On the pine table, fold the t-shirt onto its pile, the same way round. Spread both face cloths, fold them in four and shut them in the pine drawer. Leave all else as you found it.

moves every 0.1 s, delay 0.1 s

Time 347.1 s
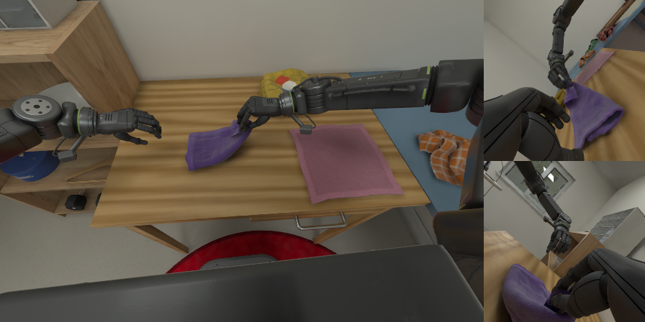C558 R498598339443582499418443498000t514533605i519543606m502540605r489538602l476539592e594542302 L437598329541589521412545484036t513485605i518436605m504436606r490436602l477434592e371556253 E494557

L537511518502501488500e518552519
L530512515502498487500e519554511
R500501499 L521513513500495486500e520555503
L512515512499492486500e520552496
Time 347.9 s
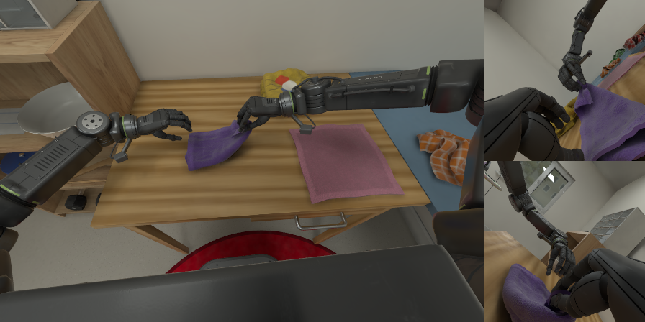C557 R500595340443582498418443498000t514533605i519543606m502540605r489538602l476539592e597540304 L457603341562574525428567481036t513485605i518436605m504436606r490436602l477434592e385585260 E494557

L492513502498493494500e510520489
L494509501499495496500e506512493
L497505500e503506497
hold
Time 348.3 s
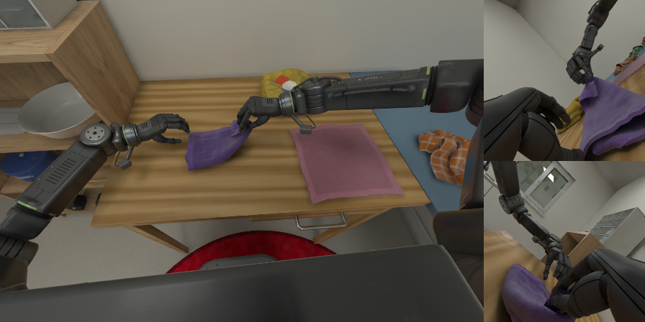C557 R500595340443582498418443498000t514533605i519543606m502540605r489538602l476539592e597540304 L454607343566570528436572473036t513485605i518436605m504436606r490436602l477434592e389593256 E494557

hold
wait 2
L501502499
L501503500
L502505500500501500500
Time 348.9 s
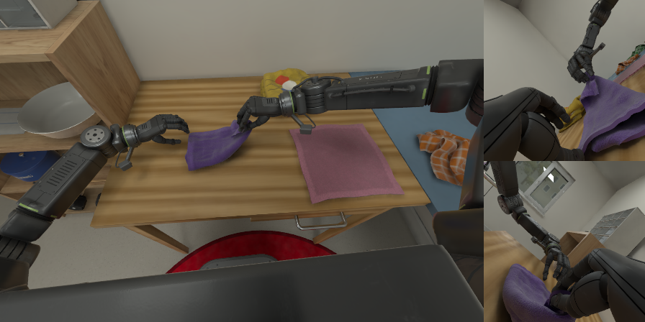C557 R500595340443582498418443498000t514533605i519543606m502540605r489538602l476539592e597540304 L454608343566569529436572472036t513485605i518436605m504436606r490436602l477434592e389594255 E494557

L502506500
L503506500
L503507500500501501500
L504507501
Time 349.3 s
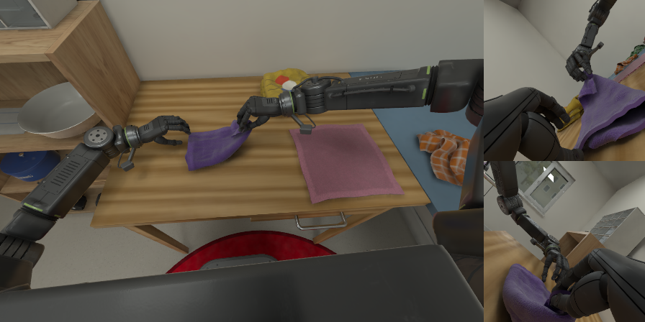C557 R500595340443582498418443498000t514533605i519543606m502540605r489538602l476539592e597540304 L455609343566569529436572472036t513485605i518436605m504436606r490436602l477434592e390595255 E494557

L505506501500501500500
L505505502500501500500
L506504502
L507503502
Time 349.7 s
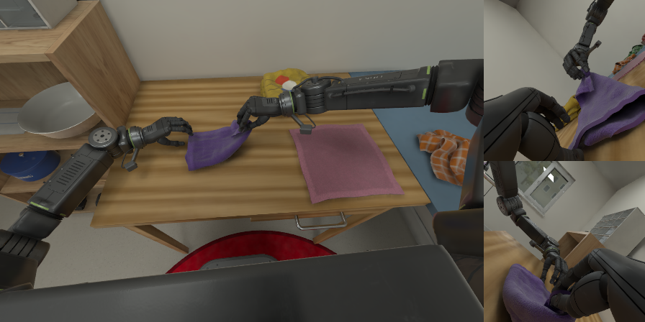C557 R500595340443582498418443498000t514533605i519543606m502540605r489538602l476539592e597540304 L456611344566570528436572473036t513485605i518436605m504436606r490436602l477434592e392596257 E494557

L507502502
L507502501
L507502501
L507501501
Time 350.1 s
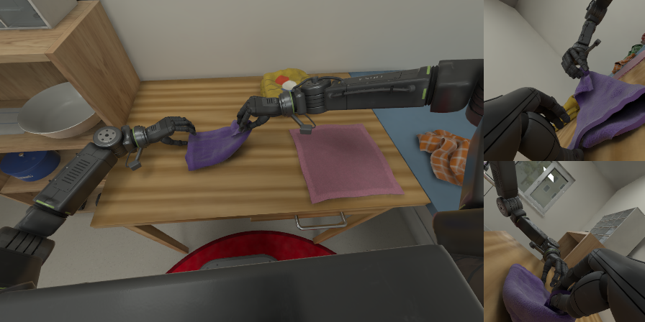C557 R500595340443582498418443498000t514533605i519543606m502540605r489538602l476539592e597540304 L458612345566570528435571473036t513485605i518436605m504436606r490436602l477434592e393596258 E494557

L508501502
L508501502
L507501502
L507500502
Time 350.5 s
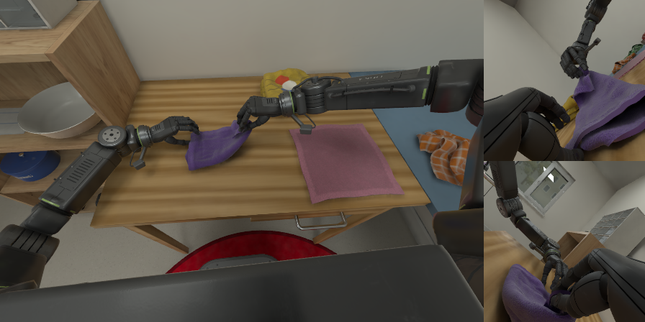C557 R500595340443582498418443498000t514533605i519543606m502540605r489538602l476539592e597540304 L461612345566570527435572473036t513485605i518436605m504436606r490436602l477434592e394597259 E494557

L507500502
L508500502
L508501501
L507501501
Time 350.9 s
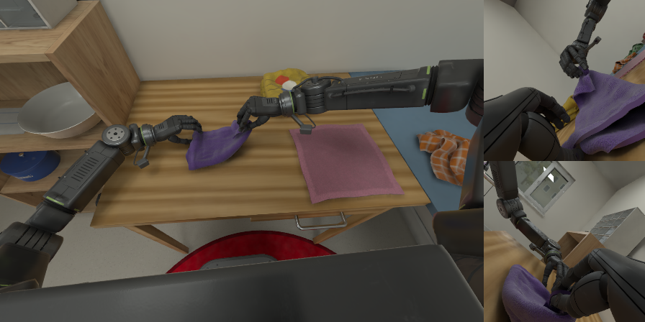C557 R500595340443582498418443498000t514533605i519543606m502540605r489538602l476539592e597540304 L463612346566570528435571473036t513485605i518436605m504436606r490436602l477434592e395597260 E494557

L507501501
L506500501
L505500501
L504500501
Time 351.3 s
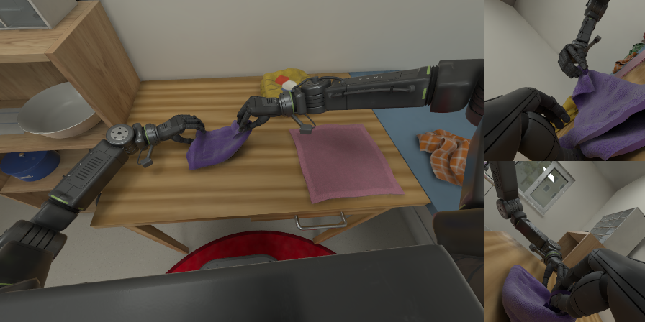C557 R500595340443582498418443498000t514533605i519543606m502540605r489538602l476539592e597540304 L465612347566570527435571473036t513485605i518436605m504436606r490436602l477434592e396598261 E494557

hold
hold
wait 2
L500501499t500498500i500502500m500503500r500502500l500501500
L500502499t500495500i500504500m500506500r500505500l500504500
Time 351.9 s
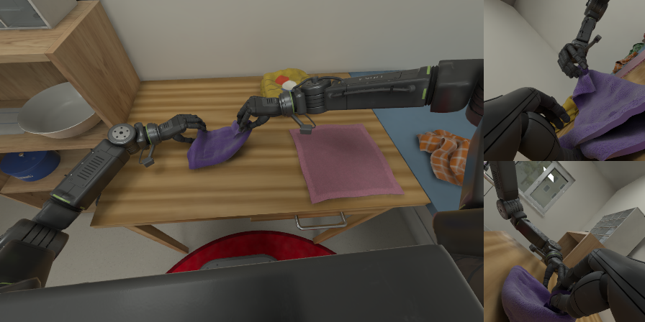C557 R500595340443582498418443498000t514533605i519543606m502540605r489538602l476539592e597540304 L466612347566570527435571473036t513485605i518436605m504436606r490436602l477434592e396598262 E494557

L500503499i500504500
L500503499t500495500i500504500m500506499r500504500l500504500
Lt500496500i500504500m500506499r500504500l500505500
L499502499t500496500i500504500m500506500r500504500
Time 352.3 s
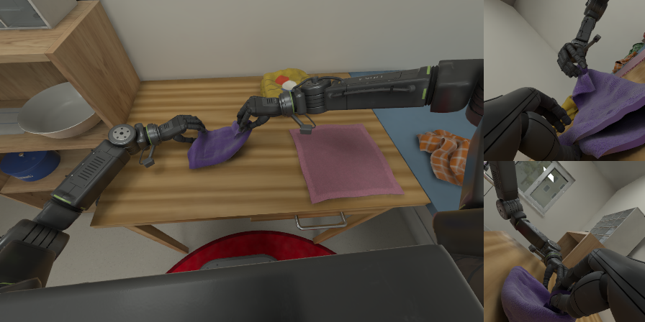C557 R500595340443582498418443498000t514533605i519543606m502540605r489538602l476539592e597540304 L466613347566570528435572473025t513480605i518441605m504443605r490441602l477438592e397598262 E494557

L499503499t500496500i500504500r500504500l500505500
Lt500496500i500504500m500504500r500504500l500505500
L500503499t500496500i500504500m500505500r500504500l500506500
L500503499t500495500i500504500m500505500r500504500l501506500
